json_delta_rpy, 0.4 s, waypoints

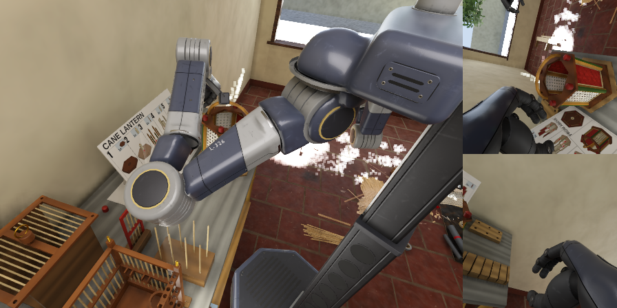R 401 -370 337, 37 8 -93, 91 19 37, 27, tips 15 26 124, 24 67 126, 7 67 125, -10 40 66, -21 39 60. L 453 182 363, 47 12 -87, -16 99 5, 33, tips 15 -20 124, 23 -68 125, 6 -68 125, -10 -40 65, -21 -39 59. Base. Camera -72 581 735, 51 -56 -65, -68 -73 9

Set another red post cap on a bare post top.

{"right": {"position": {"x": 0.0, "y": -0.1, "z": -0.1}, "thumb": {"thumb_x": 0.1, "thumb_y": -0.2, "thumb_z": 0.0}, "index": {"index_x": 0.0, "index_y": 0.1, "index_z": 0.0}, "middle": {"middle_x": 0.0, "middle_y": 0.1, "middle_z": 0.0}, "ring": {"ring_x": 0.0, "ring_y": 0.1, "ring_z": 0.1}, "little": {"little_x": 0.2, "little_y": 0.0, "little_z": 0.0}}, "left": {"position": {"x": 38.2, "y": 117.1, "z": -0.2}, "rotation": {"roll": -1.6, "pitch": 5.8, "yaw": 22.8}, "grip": 0.30, "thumb": {"thumb_x": 0.1, "thumb_y": -3.3, "thumb_z": 0.2}, "index": {"index_x": 0.0, "index_y": 0.1, "index_z": 0.4}, "middle": {"middle_x": 0.5, "middle_y": 0.0, "middle_z": 0.3}, "ring": {"ring_x": 0.5, "ring_y": 0.0, "ring_z": 0.5}, "little": {"little_x": -0.2, "little_y": 0.8, "little_z": 0.5}}, "base": {"forward": 0.0, "left": 0.1, "turn_left": 0.0}}
